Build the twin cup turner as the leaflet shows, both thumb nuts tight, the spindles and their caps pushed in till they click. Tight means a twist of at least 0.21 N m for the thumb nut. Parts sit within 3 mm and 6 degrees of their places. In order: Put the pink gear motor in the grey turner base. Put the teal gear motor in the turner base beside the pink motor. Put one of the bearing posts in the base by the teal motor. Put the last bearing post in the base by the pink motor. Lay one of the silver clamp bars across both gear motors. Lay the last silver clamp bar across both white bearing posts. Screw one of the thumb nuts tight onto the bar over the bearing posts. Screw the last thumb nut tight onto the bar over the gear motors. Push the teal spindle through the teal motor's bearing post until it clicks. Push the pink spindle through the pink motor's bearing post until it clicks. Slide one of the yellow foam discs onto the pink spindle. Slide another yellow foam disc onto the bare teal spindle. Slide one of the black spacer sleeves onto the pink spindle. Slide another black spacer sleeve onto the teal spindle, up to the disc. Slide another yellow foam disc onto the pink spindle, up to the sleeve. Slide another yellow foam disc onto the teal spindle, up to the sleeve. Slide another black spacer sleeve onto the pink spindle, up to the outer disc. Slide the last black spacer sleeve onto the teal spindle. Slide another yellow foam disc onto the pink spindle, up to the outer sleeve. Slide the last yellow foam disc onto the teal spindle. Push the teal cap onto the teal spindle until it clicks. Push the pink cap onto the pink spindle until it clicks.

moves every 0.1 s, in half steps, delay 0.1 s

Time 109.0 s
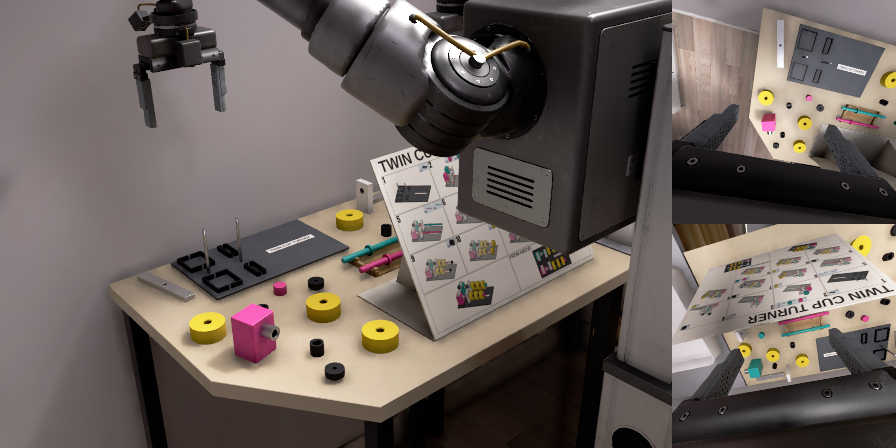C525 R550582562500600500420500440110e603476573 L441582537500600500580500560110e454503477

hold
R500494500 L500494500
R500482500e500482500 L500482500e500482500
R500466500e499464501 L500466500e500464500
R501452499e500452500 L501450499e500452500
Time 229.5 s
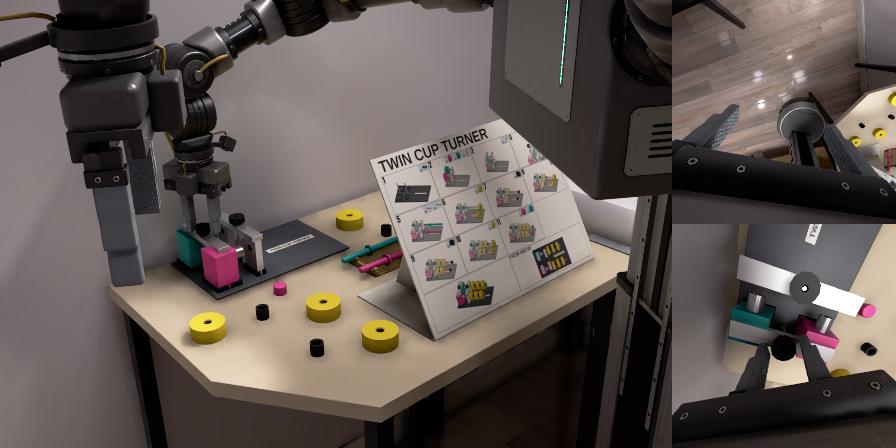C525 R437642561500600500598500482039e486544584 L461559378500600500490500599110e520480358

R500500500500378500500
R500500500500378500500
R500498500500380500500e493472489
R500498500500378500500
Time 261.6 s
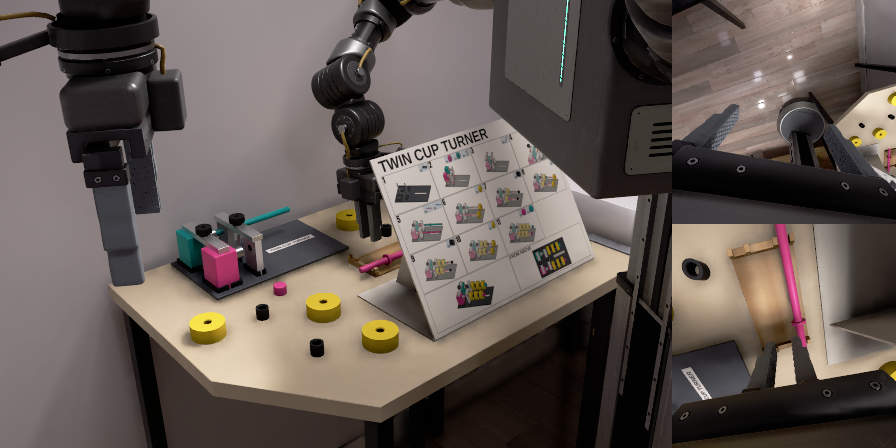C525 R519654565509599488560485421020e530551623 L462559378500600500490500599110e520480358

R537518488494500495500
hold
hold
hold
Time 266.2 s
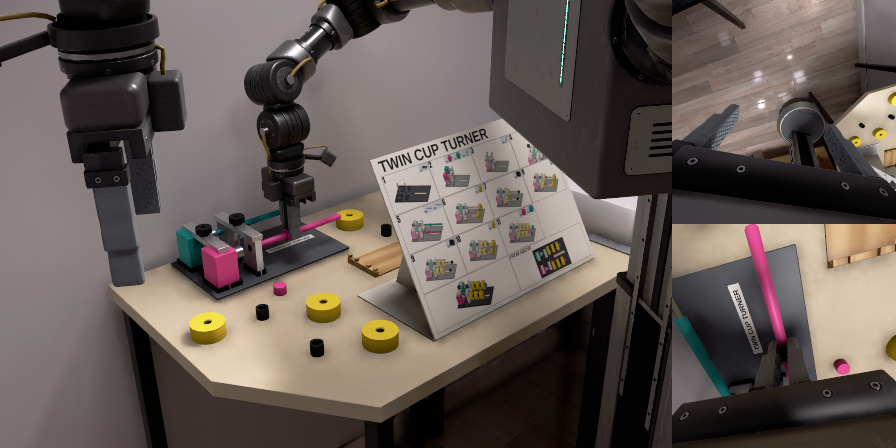C525 R476653574500600500560500420010e511553611 L461559378500600500490500599110e520480358

R492500494
R495500496
hold
hold
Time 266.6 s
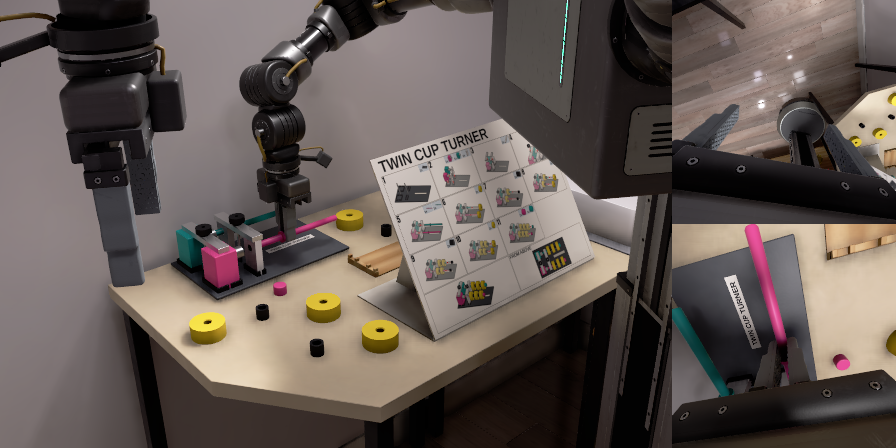C525 R474653573500600500560500420010e510553610 L461559378500600500490500599110e520480358

hold
R489500491e487498490
R478500483e476498481
R472498478
R476500481
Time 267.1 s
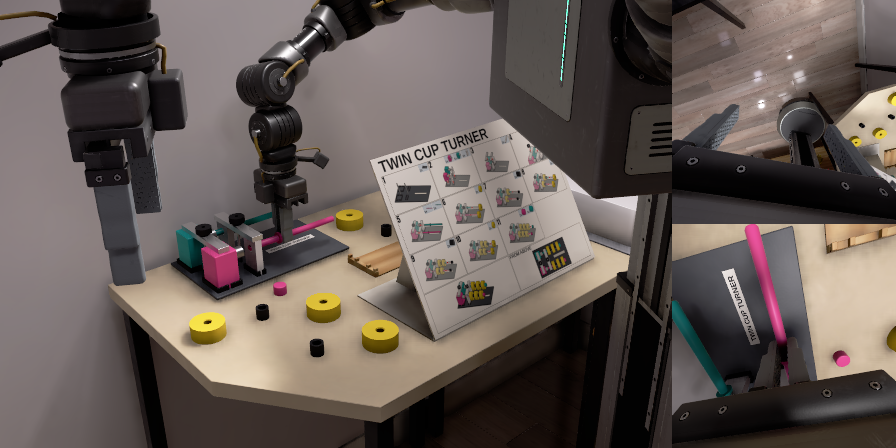C525 R471653571500600500560500420010e507553608 L462559378500600500490500599110e520481358

R476498481
R480500484
R480498484499500502500
R481500485498500503500
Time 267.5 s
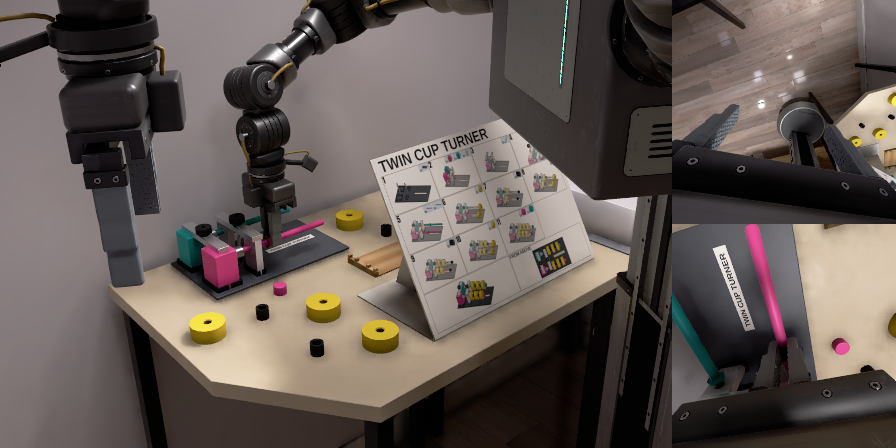C525 R467653567500600500560500420010e503553604 L461559378500600500490500599110e520481358

R483500486497500508500
R484498488495500509500
R484496488
R484496488 L498502496
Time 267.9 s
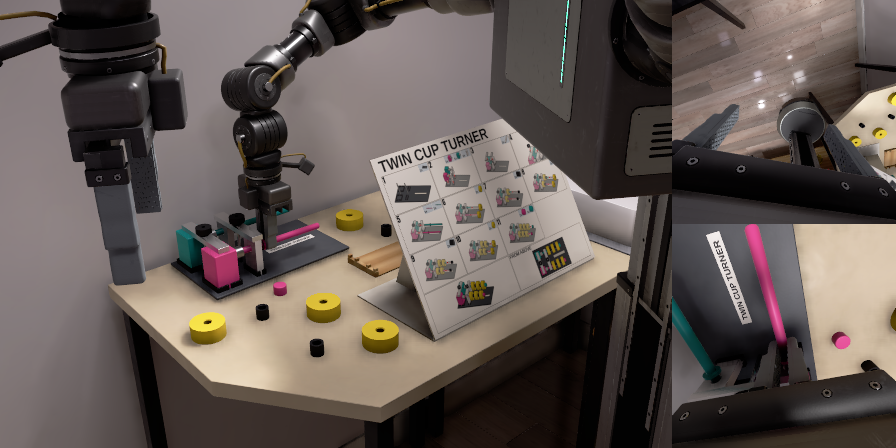C525 R465654566498600499560500420010e503554604 L462559379500600500490500599110e520481358

R491496493499500502500
R498496499501500498500
R505498504502500497500
R508498506504500495500
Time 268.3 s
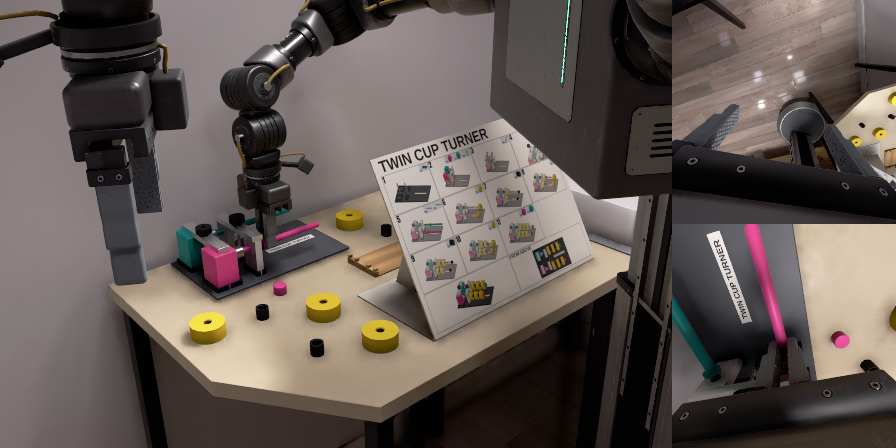C525 R465653566499600499560500420010e503554604 L462559378500600500490500599110e520481358

R508498506
R508498506 L502498501
hold
R508498506502500497500
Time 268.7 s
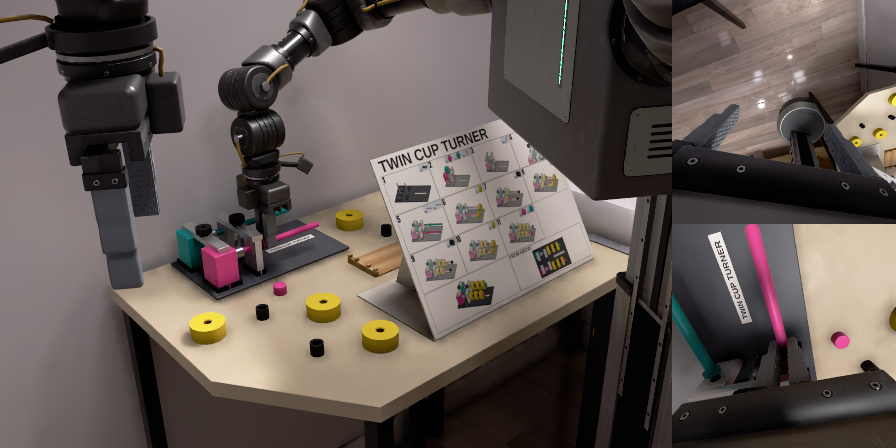C525 R465653566500600500560500420010e503554604 L461559378500600500489500599110e520481358

L502498504
R508500506502500497514 L503498502
hold
hold
hold
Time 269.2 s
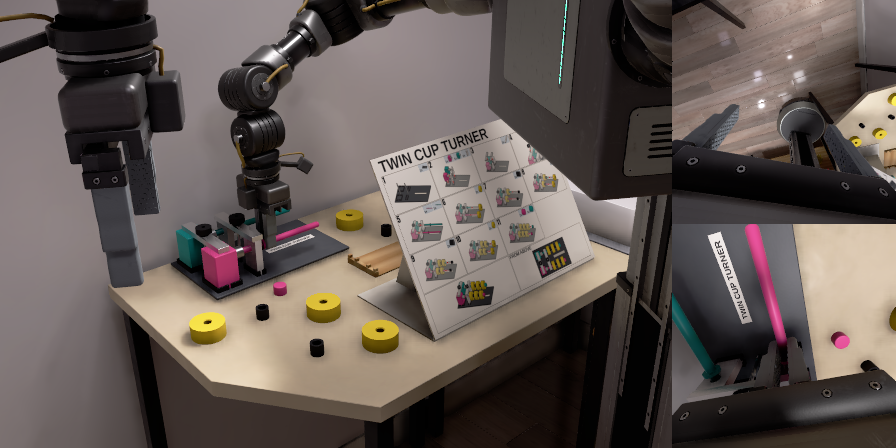C525 R466653567501600501560500420020e503554604 L461559378500600500490500599110e520480358

L500500500
hold
R500500497 L500502497
hold
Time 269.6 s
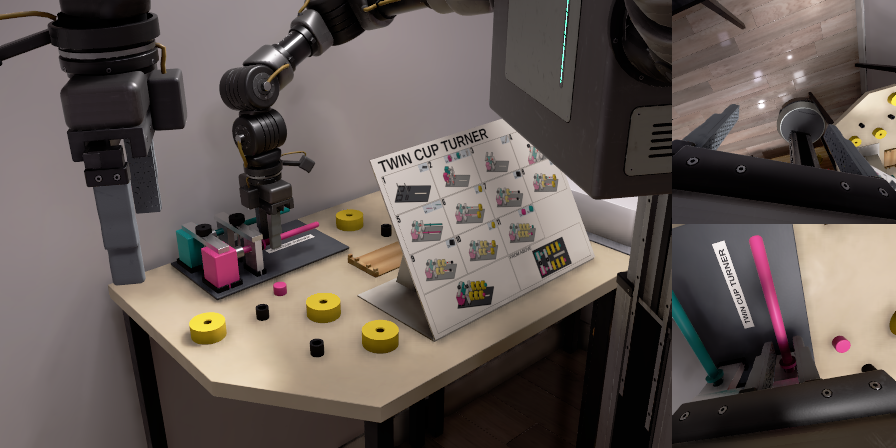C525 R467653567501600501560500420024e503554604 L461559378500600500490500599110e520481358

R500498500
hold
hold
R501482498500502500540
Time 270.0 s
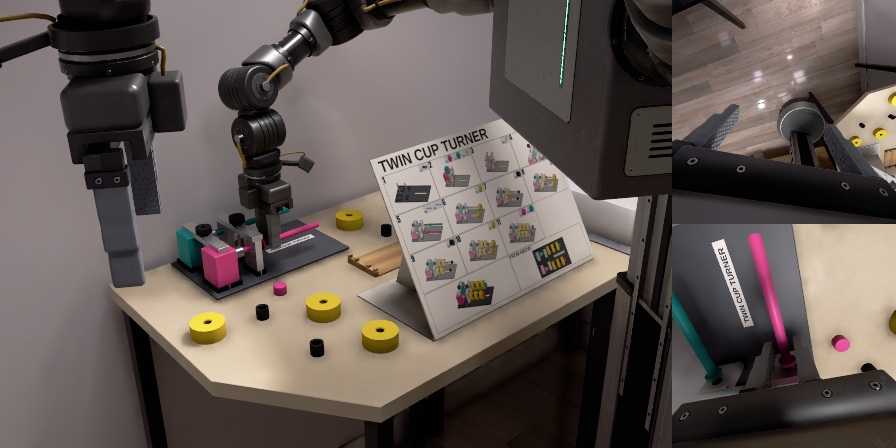C525 R466653567501600501560500420024e503554603 L462559378500600500490500599110e520481358

R508464493502504497540 L499500502
R522458472508516486540e470474477
R540464445515530474536e440474440
R556482419520542462500e415482401 L500500497
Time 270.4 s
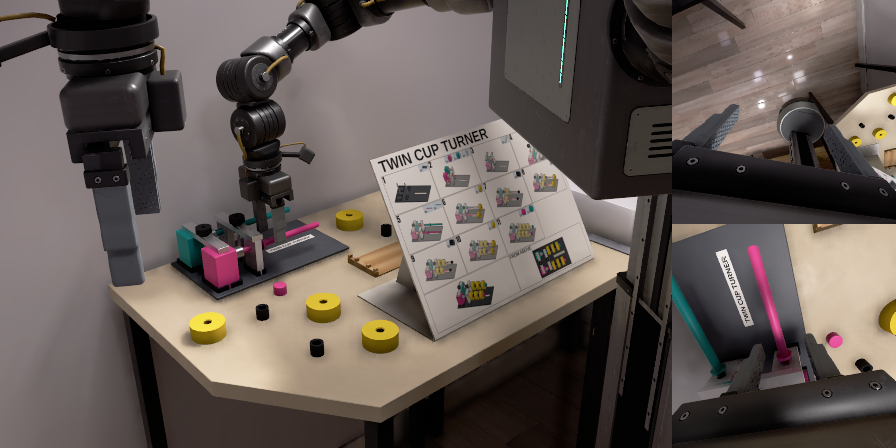C525 R469647564507600504554499416064e497549599 L462559378500600500490500599110e520481358

R562500404521550453500e413492378
R565514394519554446500e421504367
R565520394515556446500e437514369
R563524394509556446500e456530381
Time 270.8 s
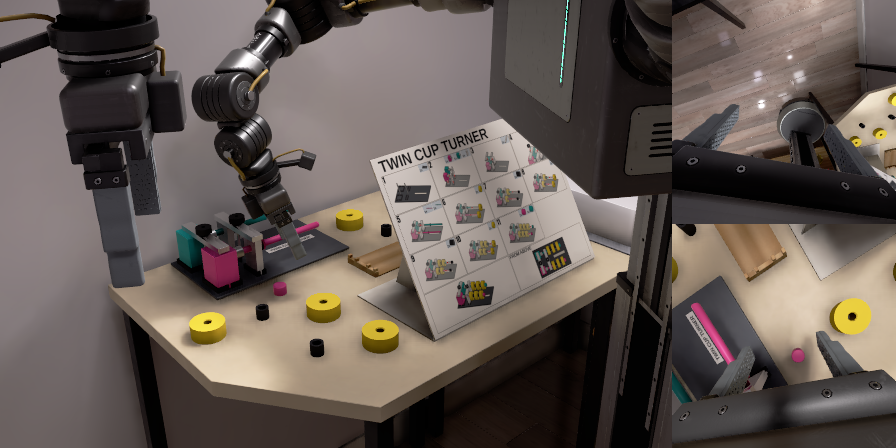C525 R482647544541591508523499403080e482550575 L461560378500600500490500599110e520481358

R556528396505552448500e477552396
R543530419501540460500e492562425
R527530443498528473500
R513518474498514486500
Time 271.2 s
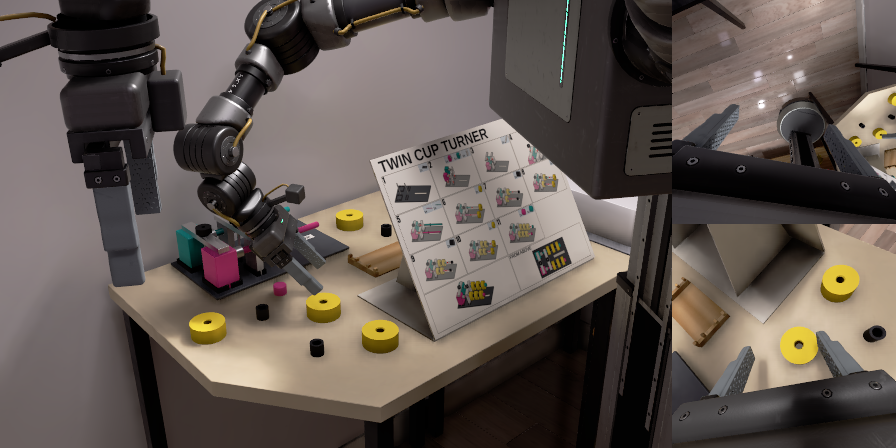C525 R492653526568573494490501400080e480560559 L461559378500600500490500599110e520480358

R505508491
hold
hold
hold
